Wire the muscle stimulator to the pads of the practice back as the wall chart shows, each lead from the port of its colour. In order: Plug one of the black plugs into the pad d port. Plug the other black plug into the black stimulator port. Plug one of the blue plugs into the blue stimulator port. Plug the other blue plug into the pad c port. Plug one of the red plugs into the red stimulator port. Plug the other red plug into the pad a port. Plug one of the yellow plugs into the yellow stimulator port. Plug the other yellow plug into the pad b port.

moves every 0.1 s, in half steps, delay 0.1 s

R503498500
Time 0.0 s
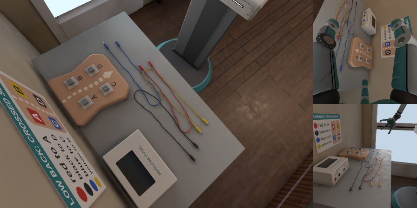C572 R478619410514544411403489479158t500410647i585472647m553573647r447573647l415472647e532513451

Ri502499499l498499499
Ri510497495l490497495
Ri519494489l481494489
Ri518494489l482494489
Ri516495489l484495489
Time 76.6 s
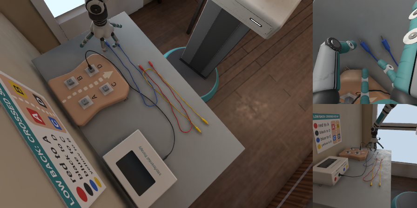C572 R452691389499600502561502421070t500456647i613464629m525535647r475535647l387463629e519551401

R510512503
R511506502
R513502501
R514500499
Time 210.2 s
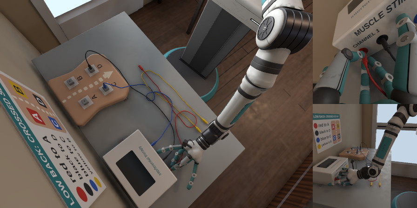C572 R540691238431539438530592525010t500486646i598468641m507510647r493510647l403469641e589580329

R502494503t500495501i512496491m505507500r495507499l488496490
Ri505499495m502503500r498504500l493497493
R506494508498500504500t500499500i508498493m501501500r499501500
R512496513497502507500i504499496l497499498
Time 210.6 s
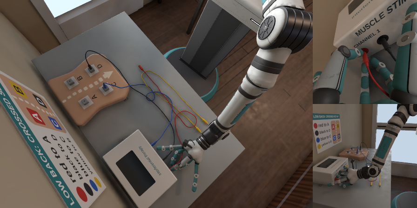C572 R540691238431539438530592525024t500480647i608465634m512516646r488516646l389464630e589579329

R516496515496504508500
R517496513495504506500i502499498
R511496509496504505500
hold
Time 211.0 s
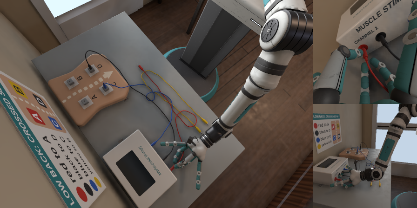C572 R544690240428533439526594522024t500480646i613464629m512516646r488516646l387463629e592580328

R500498503500500500500
hold
Rt500501500r501500500
Rt500504500m498497500r503497500
R498498501
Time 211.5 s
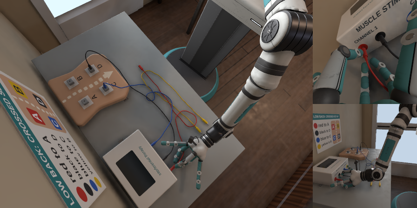C572 R544690240428533439525594522024t500480646i613463629m512516646r488516646l387463629e593580328

R498500501t500505500m497497500r502496500
Rt500505500m497496500r503496500
R500500503r503496500
Rt500502500r501498500
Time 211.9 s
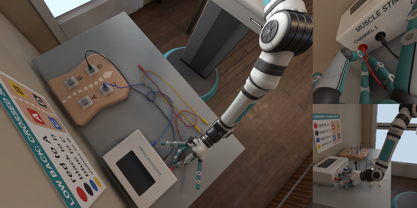C572 R544691240428533439525594522014t500486646i613463629m509513646r491512647l387463629e593581328

R500500503t500503498i499500501m498497498r502497498l501501501
R500500503t500501500i500500499m499499500r501499500l500501500
Rt500501500i499500500m499499500r501499500l500500499
Rt500503499i499501501m498497499r502497499l502500502
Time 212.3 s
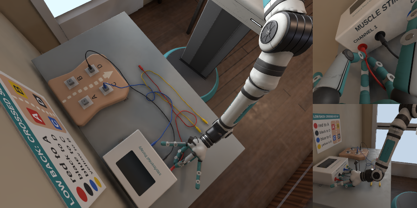C572 R544691240428533439525594522007t500489645i612463630m508510646r493509646l388464630e593581328

Rt500504498i497501503m497496498r503496498l506501505
Rt500505497i497501503m497496497r503496497l506502505
Ri495501504m497496497r503496497l506502505
Rt500504498i495502504l506502505
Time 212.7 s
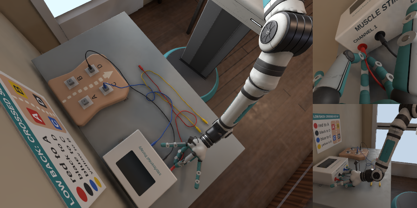C572 R544691240428533439525594522004t500491645i607465634m507509646r494508646l392465633e593581328

Ri495502504l506502504
R500498503497502500500i496501503l506502504
R497498502i497501502l506502504
R496498501l507502504
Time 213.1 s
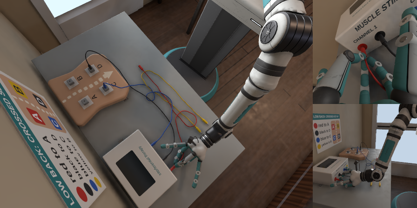C572 R544691240427533440525594521004t500491645i602467638m507508646r494508646l399467639e593582328

R494496499
R493494497i498501501l507502504
R492492496i497501502l506502503
R492492496i496501502
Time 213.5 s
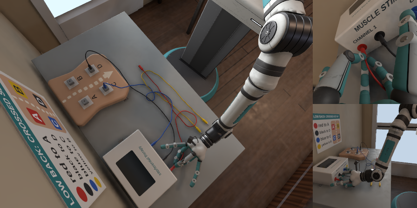C572 R543691240427533440525595520003t500492645i600468640m507509646r494508645l406469643e593582328

R491494494i496501502
R491494494
R488494494i496501502
R488496494
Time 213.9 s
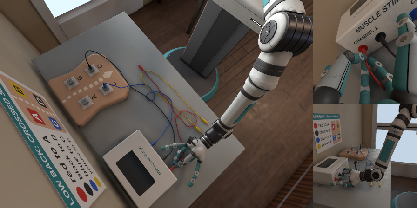C572 R543691240427533440525594521003t500493644i595469643m507509646r494508646l410471645e593582328

R487496492i496501502
R487496492
R486496491
R486496491
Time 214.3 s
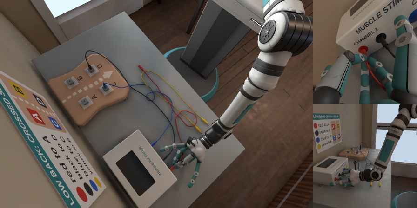C572 R542691239427533440525595521003t500495643i591470644m507510646r493509646l410471645e592582328

R486496491i498501501
hold
hold
R494496499
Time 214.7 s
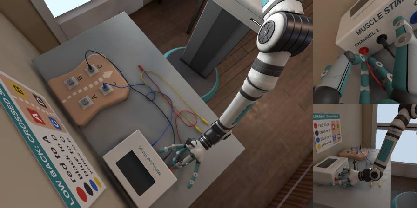C572 R541690238427533440526594520004t500496642i589471645m508511646r493509646l410471645e592582328

R500496503t500493503i505498497m500499499r500500499l495499498
R501496504t500481504i513496492m507509500r493510500l487496492
R501494504t500477503i522493485m511515500r488517500l480494487
R502492503t500477502m512516501r488518501l484495489
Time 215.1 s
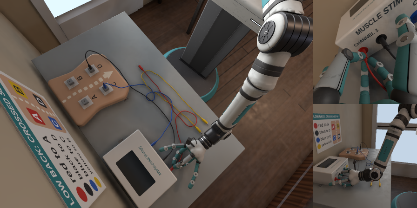C572 R541690239427533440526595520017t500484645i596469641m510514646r490513646l403469641e592582328

R505492504i513496490m508511501r492512501l489496492
R504494505l494498495
R504494505i502499498
R504492505
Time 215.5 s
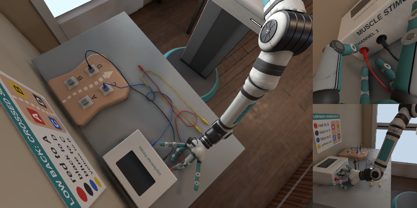C572 R542689239427533440525595520051t500466646i613463629m520527647r480527647l388464630e592581328

R504490505
R501488504
R501484504
R501480504
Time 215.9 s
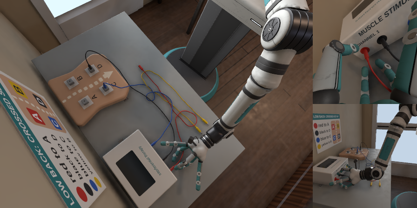C572 R543688240427533440525595520052t500466646i613463629m520527647r480528647l387463629e593579329

R504476505
R506466508
R510456510
R510452510
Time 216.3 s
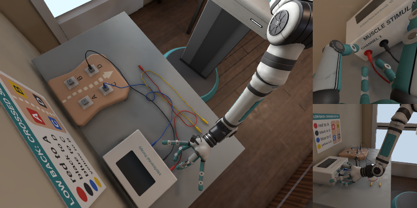C572 R544682241427533440526595520052t500466646i613463629m520527647r480528647l387463629e593574329

R510456510
R507466510
R506476508
R504486505
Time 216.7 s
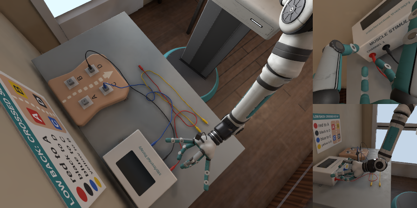C572 R546674242427533439525595520052t500466646i613463629m520527647r480528647l387463629e594565330

hold
hold
R499490518r501499500
R497480540499502498500
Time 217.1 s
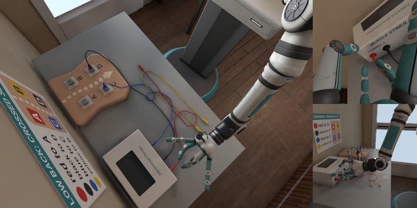C572 R546673243427533440525595520052t500466646i613463629m520527647r480528647l387463629e595563331

R491470566500508493500
R488464585499516486500
R484462603496526474500
R477464615496536464500
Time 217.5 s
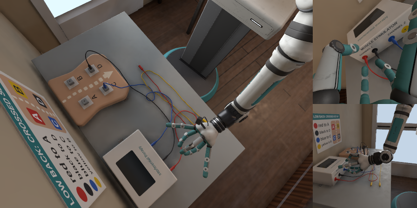C572 R544667258425538445535592517051t500466646i613463629m520527647r481527647l387463629e594552334

R472468622497542458500
R470474623497542458500
R469482624497542458500
R464488625498544457500
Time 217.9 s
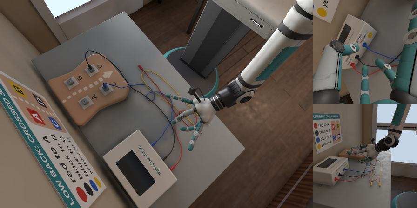C572 R538661285427559465563577500051t500466646i613463629m520527647r481527647l387463629e590532345

R462492624498544457500
R460496623497542458500
R459498624496542456500
R458500619497540458500
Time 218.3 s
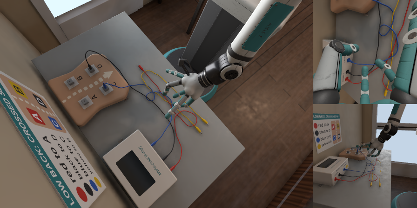C572 R530661312442580485581554475051t500466646i613463629m520527647r481527647l387463629e582519359

R462502604497536462500
R465504587499530468500
R468504578500526473500
R469508570500524476500
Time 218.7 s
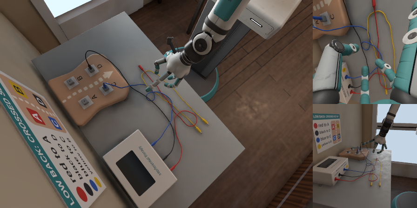C572 R523662333463593495583531453051t500466646i613463629m520527647r481527647l387463629e572512373

R469510562498522477500
R468510558498522480500
R467512556498522480500
R460520551498522477500
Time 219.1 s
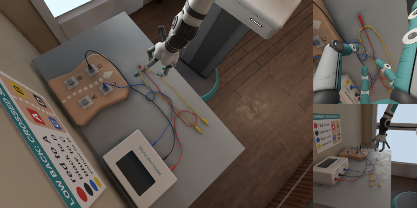C572 R516664346478598499577516439051t500466646i613463629m520527647r481527647l387463629e564512379

R451530548498522477500
R447536546498522477500
R449548542499518481500
R453564534498512487500
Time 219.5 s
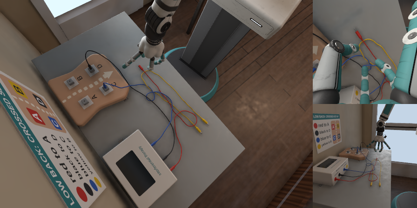C572 R506672356496600499568502426051t500466646i613463629m520527647r481527647l387463629e551518383

R465562520500506493500
R483546510
R495524504
R501508502
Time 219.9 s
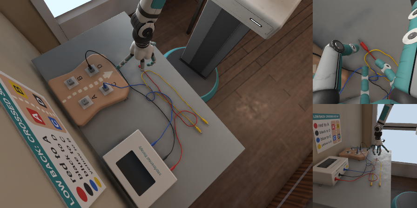C572 R499684360501600499565499424051t500466646i613463629m520527647r481527647l387463629e539529383

hold
hold
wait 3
R502498499
hold
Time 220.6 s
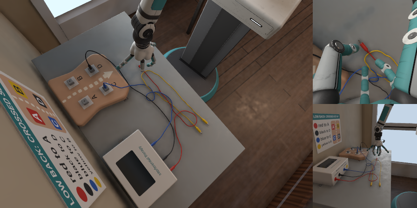C572 R499684360501600499565499424051t500466646i613463629m520527647r481527647l387463629e538530383

hold
hold
Rm495494501r505494501l496499496
Rl507502506
Rm495493500r505493500l512504510
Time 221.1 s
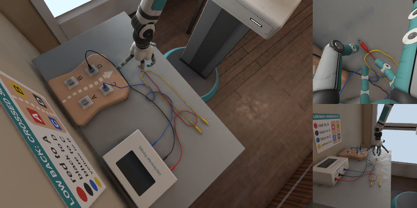C572 R499684360500600499565499424048t500466646i613463629m518525648r482525648l386463628e538530382

Rm495492499r505493499l513504511
Rm496494499r503495499l511504508
Rl507502505
hold
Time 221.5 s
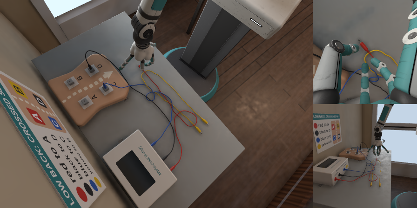C572 R499684360500600499565499424035t500466646i613463629m513517647r488517647l400468640e538530382

Rl504501502
Rl502501501
Rl502501500
Rl503501501
Rl504501501
R501502502
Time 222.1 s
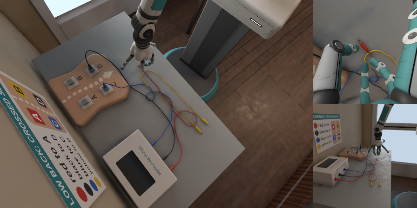C572 R499684360500600499565499424034t500466646i613463629m512516647r488517647l406470643e538530382

R502518503
R502534503
R501538502
R501536502
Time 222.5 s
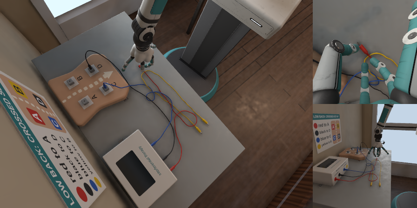C572 R500689360501600499565499424034t500466646i613463629m512516647r488517647l409470643e537533381

R501530502
R501522502
R501514502
R501508502
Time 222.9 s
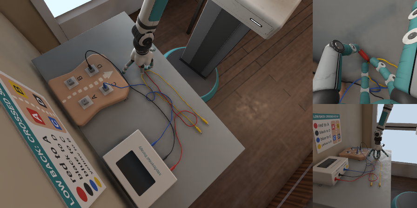C572 R500696360501600499565499424034t500466646i613463629m512516647r488517647l409470643e533538380

R501506502
R501504502
hold
hold
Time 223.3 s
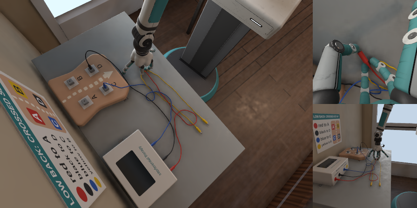C572 R500697360500600499565499424034t500466646i613463629m512516647r488517647l409470643e533540379

Rm495494500r505494500
hold
Rm495494500r505494500
Rm495494499r504494499
Rm495494499r504493499
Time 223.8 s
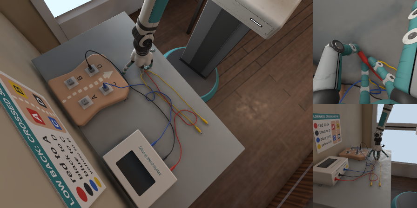C572 R500697360500600499565499424026t500466646i613463629m509512648r491512647l409470643e533540379

Rt500501500m495494499
Rm495494499r505494499
Rm494492497r506494498
Rm493492495r504497498
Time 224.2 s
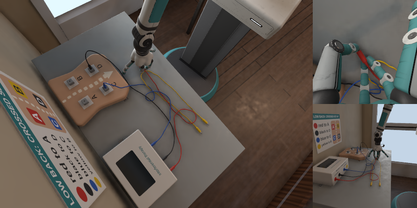C572 R500697360500600499565499424020t500465647i613463629m506507648r493508648l409470643e533540379

Rm496496496r502499498
Rm499501499r501501499
Rm500503499
Rm500503500
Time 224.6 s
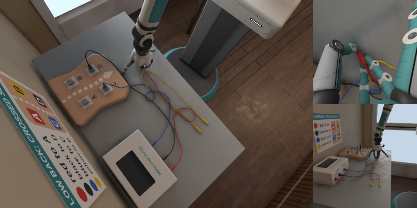C572 R500697360500600499565499424017t500466646i613463629m505504647r493506648l409470643e533540379

hold
hold
hold
R503500500506500505500
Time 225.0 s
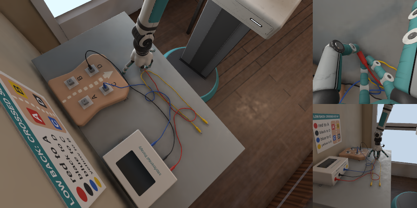C572 R500697360500600499565499424019t500466646i613463629m507506647r493506648l409470643e533540379

R503498500515500511500
R503496500519500516500r504500498
R503496500519500516500r505500497
R502496499520500518500r503500498
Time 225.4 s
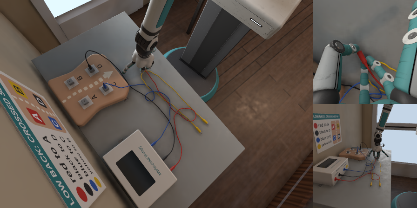C572 R500697360493599508564511424018t500467646i613463629m507506647r493507648l409470643e535539375

R502496499525500521500r502499499
R502496499526500523500
R500496497528500524500
R502498499528500524500
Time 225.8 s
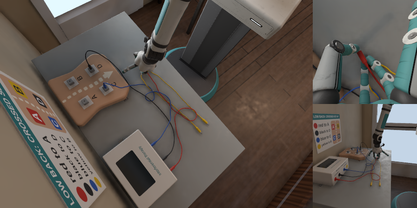C572 R500696360479594525561533428019t500467646i613463629m507506647r494507647l409470643e540541367

R502498499528500524500
R502500499526500523500
R503500498526500523500
R505500496526500523500
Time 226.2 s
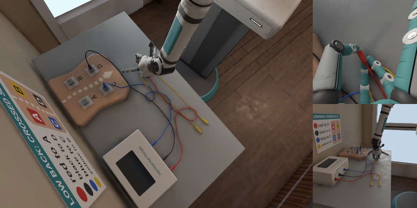C572 R499696360461580546552560439019t500467646i613463629m507506647r494507647l409470643e546550355

R506502498526500523500
R504502499520500518500
R503500500511500509500
R500498503
